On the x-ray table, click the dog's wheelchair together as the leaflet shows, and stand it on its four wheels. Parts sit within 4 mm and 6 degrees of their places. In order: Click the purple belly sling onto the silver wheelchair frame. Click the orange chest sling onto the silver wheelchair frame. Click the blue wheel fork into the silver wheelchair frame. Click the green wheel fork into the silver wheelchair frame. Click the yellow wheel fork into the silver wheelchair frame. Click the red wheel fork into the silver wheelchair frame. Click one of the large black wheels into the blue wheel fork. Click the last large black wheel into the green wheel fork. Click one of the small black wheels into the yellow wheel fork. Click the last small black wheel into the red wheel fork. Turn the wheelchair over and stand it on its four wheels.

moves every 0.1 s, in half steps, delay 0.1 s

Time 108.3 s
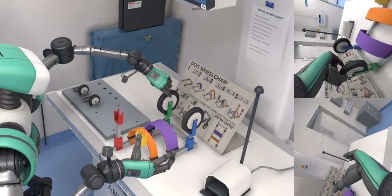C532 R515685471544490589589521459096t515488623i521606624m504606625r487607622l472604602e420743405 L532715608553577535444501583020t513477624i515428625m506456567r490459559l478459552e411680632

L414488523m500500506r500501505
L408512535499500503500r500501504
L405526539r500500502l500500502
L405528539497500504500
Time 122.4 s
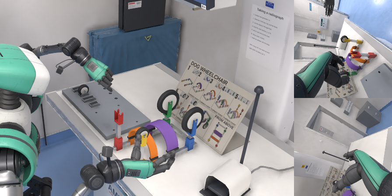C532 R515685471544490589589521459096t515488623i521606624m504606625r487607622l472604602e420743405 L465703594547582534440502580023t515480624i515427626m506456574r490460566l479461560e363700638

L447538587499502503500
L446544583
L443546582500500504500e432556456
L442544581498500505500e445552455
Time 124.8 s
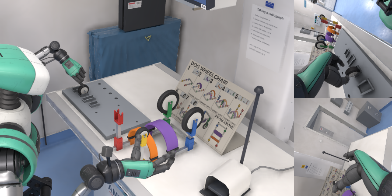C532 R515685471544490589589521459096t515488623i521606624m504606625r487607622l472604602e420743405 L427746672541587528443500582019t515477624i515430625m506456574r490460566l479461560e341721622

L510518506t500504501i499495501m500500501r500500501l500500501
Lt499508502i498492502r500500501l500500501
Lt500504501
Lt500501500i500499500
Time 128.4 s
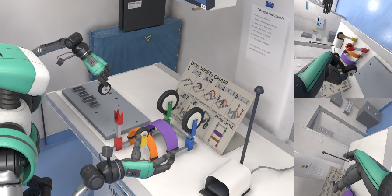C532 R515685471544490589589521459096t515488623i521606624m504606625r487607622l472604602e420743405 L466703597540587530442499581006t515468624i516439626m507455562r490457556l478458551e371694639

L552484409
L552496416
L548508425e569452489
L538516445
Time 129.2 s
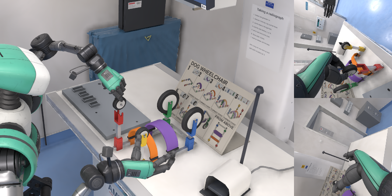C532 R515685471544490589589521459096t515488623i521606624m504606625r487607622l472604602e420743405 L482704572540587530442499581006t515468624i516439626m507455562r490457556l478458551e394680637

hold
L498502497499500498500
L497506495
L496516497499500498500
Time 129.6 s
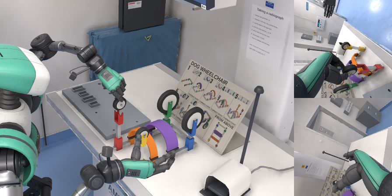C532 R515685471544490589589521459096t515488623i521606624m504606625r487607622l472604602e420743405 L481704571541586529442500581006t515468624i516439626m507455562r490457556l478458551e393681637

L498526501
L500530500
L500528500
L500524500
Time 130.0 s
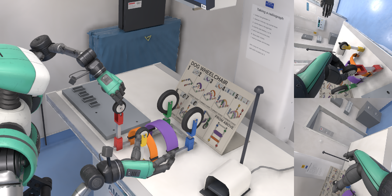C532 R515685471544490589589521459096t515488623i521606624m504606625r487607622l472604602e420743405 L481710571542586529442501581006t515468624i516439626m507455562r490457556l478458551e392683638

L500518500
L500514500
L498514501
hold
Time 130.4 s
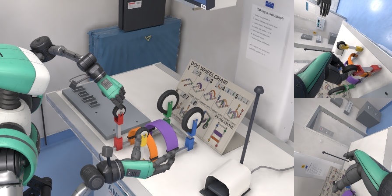C532 R515685471544490589589521459096t515488623i521606624m504606625r487607622l472604602e420743405 L481713571542586529442501581006t515468624i516439626m507455562r490457556l478458551e392684638

L500502500
hold
hold
L500506500t503477491i504524490m500500501
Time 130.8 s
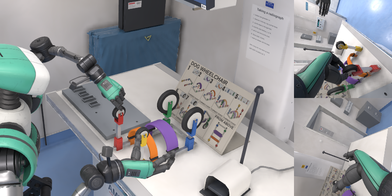C532 R515685471544490589589521459096t515488623i521606624m504606625r487607622l472604602e420743405 L481714571542586529442501581006t515468624i516439626m507455562r490457556l478458551e392684638

L500512500t505465484i507535482r500500501
L498516501500498500500t505461480i508539477
L498518501500496500500t505460480i508540477
L497522502t506460479r500500499
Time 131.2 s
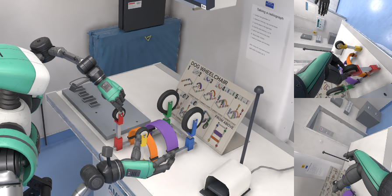C532 R515685471544490589589521459096t515488623i521606624m504606625r487607622l472604602e420743405 L481716571542586529441501581005t515467624i515439626m507455563r490457557l478458551e391685639

L497528502499496503500
L497536504
L497542504500498504500
L500540504
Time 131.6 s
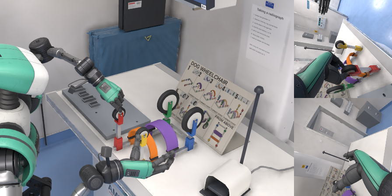C532 R514685471544490589589521459096t515488623i521606624m504606625r487607622l472604602e420743405 L480717571543585530439503580004t511465623i515437626m507455563r490457556l478458551e390686639

L502534503t509464481m500500499
L504524503
L505514502
L505512502
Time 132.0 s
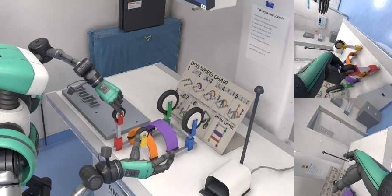C532 R515685471544490589589521459096t515488623i521606624m504606625r487607622l472604602e420743405 L480717571543585530439503579003t510464622i515436626m507455562r490457556l478458551e391686639

hold
hold
hold
L504512500t507472488i507534485
L504508500t502490497i502512497
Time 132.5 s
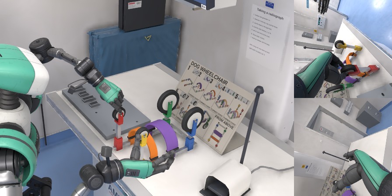C532 R515685471544490589589521459096t515488623i521606624m504606625r487607622l472604602e420743405 L480717571542586530439502579004t511464623i515437626m507455562r490457556l478458551e391686639

L503506498t500501500i500499500
L503504498i500498500
L503500498t500500499i500498500
L503492496t501500500i500497500
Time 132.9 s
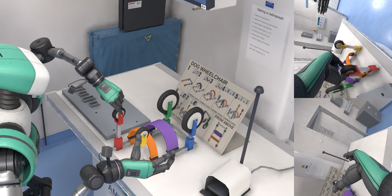C532 R515685471544490589589521459096t515488623i521606624m504606625r487607622l472604602e420743405 L480717571541586530439501579008t510468623i515435626m507455562r490457556l478458551e392685639

L501474497t501504500i500495500m500500502r500501501l500501501
L499454498t503511500i500491499m500501506r500501502l500500503
L498436501499500498500t504512500i500494499r500502506l500501504e498476497
L497430502t503507501m499500506r500501504
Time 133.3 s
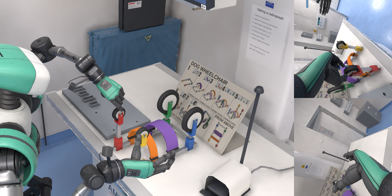C532 R515685471544490589589521459096t515488623i521606624m504606625r487607622l472604602e420743405 L481711571541586530439501579019t513476623i515428626m507456566r490458558l478459553e392682638

L497438502m499500506r500503504l501502504
L497452502r500502503
L499472503499500498500t500499500r500501503l501501503
Lm500500502
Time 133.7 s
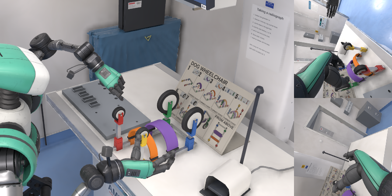C532 R515685471544490589589521459096t515488623i521606624m504606625r487607622l472604602e420743405 L480699571542586530439502579024t515480624i515426625m506456573r490461563l478461558e393679637

L500498500r500499501
Lr500499501l500500501
hold
Lt500503501i500496501m500500504
Lt500513502i502486502m499497521
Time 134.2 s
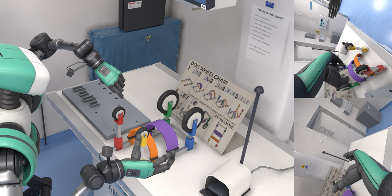C532 R515685471544490589589521459096t515488623i521606624m504606625r487607622l472604602e420743405 L480698571542586529439503579024t515480624i515426625m506456574r490460565l478461559e393679637

Lt500524501i505476501m498476542r500500501
Lt501526498i505476498m499445543
Lt501519497i506484497m501448526
Lm502463507
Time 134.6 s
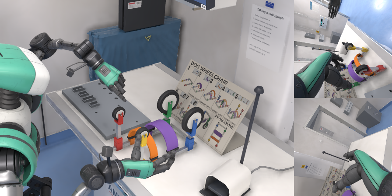C532 R515685471544490589589521459096t515488623i521606624m504606625r487607622l472604602e420743405 L480698571542586529439503579072t515503625i519401626m504432619r490460566l478461560e393679637

Lm502484500
Lt500501500
L500500500 B500499500
B503492500
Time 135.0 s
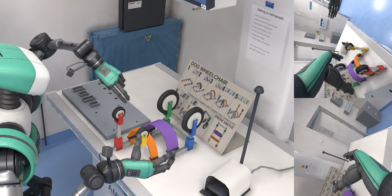C532 R515685471544490589589521459096t515488623i521606624m504606625r487607622l472604602e420743405 L480698571542586529439503579096t515513623i523394624m507394625r490460566l478461560e393679637

B509478499
B516463498
B519453498
B520451498
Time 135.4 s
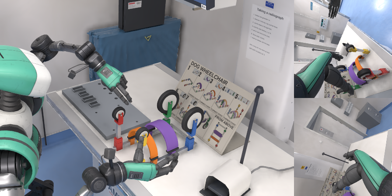C532 R520684462544490589589521458096t515488623i521606624m504606625r487607622l472604602e427743393 L486698562543586529440504580096t515512623i523394624m507394625r490460566l478461560e401679625

B519455498
B515466499
B508481499
hold
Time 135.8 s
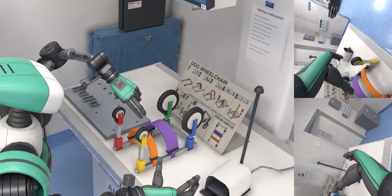C532 R532685443544490589588522458096t515488623i521606624m504606625r487607622l472604602e436743379 L498698544542586529440502580096t515512623i523394624m507394625r490460566l478461560e410679611

hold
hold
hold
hold
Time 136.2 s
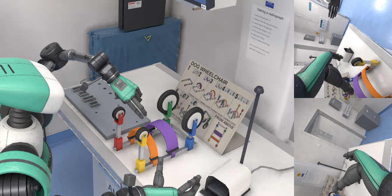C532 R531684445545490589588521458096t515488623i521606624m504606625r487607622l472604602e435743379 L496698546543586529440503580096t515512623i523394624m507394625r490460566l478461560e410679612

hold
hold
hold
hold
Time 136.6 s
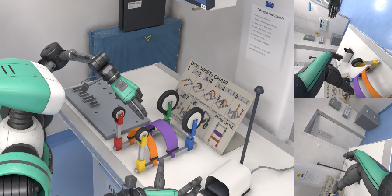C532 R531685444545490589588521458096t515488623i521606624m504606625r487607622l472604602e435743379 L497698544542586529440503580096t515512623i523394624m507394625r490460566l478461560e410679611

hold
L509500500498490501500t500496501i500503501m500503500
L515500503496480500500t500490501i500508501m500508500
L524500505494472501500t500487501i500511501m500512500
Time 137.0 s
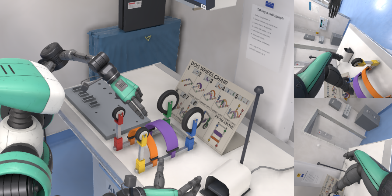C532 R531685444545490589588521458096t515488623i521606624m504606625r487607622l472604602e435743379 L498698545541586530436503577096t515510623i523396625m507395625r490460566l478461560e412678611

L527500508492468502500t500495501i501505500m500510500
L527502508492464502500i501504500m500505500
L526502506492464502500i500503500m500502500
L526502506492464502500t499501499
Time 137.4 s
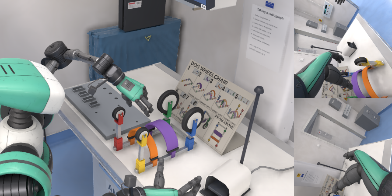C532 R531685444545490589588521458096t515488623i521606624m504606625r487607622l472604602e435743379 L503699547532589534420506559081t516502625i524406626m507407625r490460566l478461560e418675609

L527500508492464502500t500498499
L527500508492464502500t500497500e529476482
L526502506492464502500t500497500
L526500506494464501500t500493501i500504500m500505500r500500499l500500499
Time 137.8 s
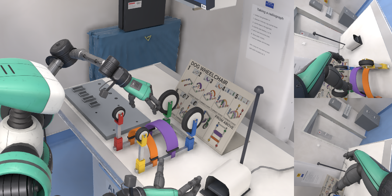C532 R531685444545490589588521458096t515488623i521606624m504606625r487607622l472604602e435743379 L509699548521591535407508536078t515501625i524408626m507407625r490460566l478461560e424671605

L526502506494464501500t500499500i500500499m500501500r500499500l501500500
L526502506492466502500t500494500i500503500m500503500
L524502507492466502500t500502499i500498500m500498500r500500501
L525500509492464502500
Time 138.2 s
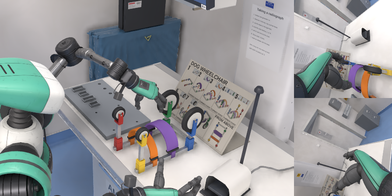C532 R531685444545490589588521458096t515488623i521606624m504606625r487607622l472604602e435743379 L513700549512593534401508513072t515497625i524409625m507410625r490460566l479461559e430669602

L525500509492464502500e528482473
L527500508492464502500
L527500508492464502500
L527500508492464502500
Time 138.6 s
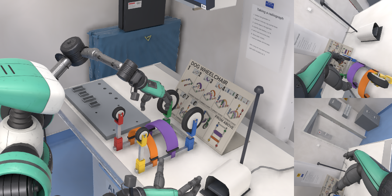C532 R531685444545490589588521458096t515488623i521606624m504606625r487607622l472604602e435743379 L519700551501596529402506483076t515499624i524408625m507408625r490460566l479461560e438665595

L525502509492464502500
L525504509494466501500
L529506507495466503500
L534524499501466506500
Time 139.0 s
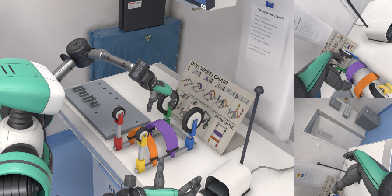C532 R531685444545490589588521458096t515488623i521606624m504606625r487607622l472604602e435743379 L524700553493597524408503461076t515499624i524408625m507408625r490460566l479461560e442664591

L540544489510470510500e553498439
L539564476520482516500
L537576468527494519500
L533582465529500518500
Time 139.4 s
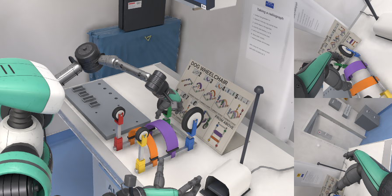C532 R531685444545490589588521458096t515488623i521606624m504606625r487607622l472604602e435743379 L531708551481594527418500443076t515499624i523408625m507408625r490460566l479461560e453664578

L530574467528502517500
L522560474523500512500
L515544482517500509500
L509522491
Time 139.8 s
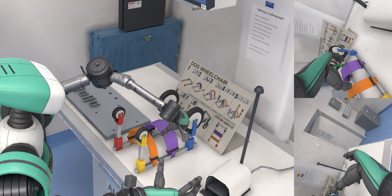C532 R531685444545490589588521458096t515488623i521606624m504606625r487607622l472604602e435743379 L538725545468583545418500442076t515499624i523408625m507408625r490460566l479461560e466673560

hold
L498498501
L498498501500500500500
hold
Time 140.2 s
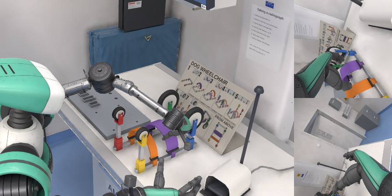C532 R531685444545490589588521458096t515488623i521606624m504606625r487607622l472604602e435743379 L538726544467582547418500443076t515499624i523408625m507408625r490460566l479461560e466674559

hold
L500500500e500492496
Le493476488
Le490460478
